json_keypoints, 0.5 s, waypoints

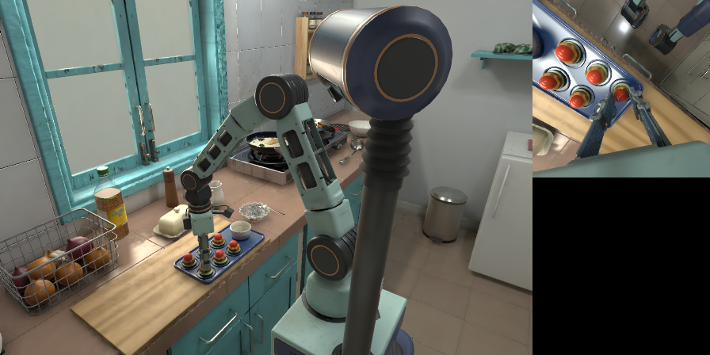R 444 20 69, 0 -1 -100, -80 60 0, 33. Base. Camera -209 618 750, 52 -74 -42, -82 -58 0
{"arm": {"points": [444.1, 20.4, 188.9, 464.8, 3.9, 68.9, 422.3, 35.6, 68.9]}, "base": [0.0, 0.0, 0.000]}

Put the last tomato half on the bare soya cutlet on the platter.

{"arm": {"points": [445.9, 14.5, 225.6, 482.7, -12.9, 105.3, 408.1, 42.6, 105.8]}, "base": [0.0, -0.1, 0.000]}
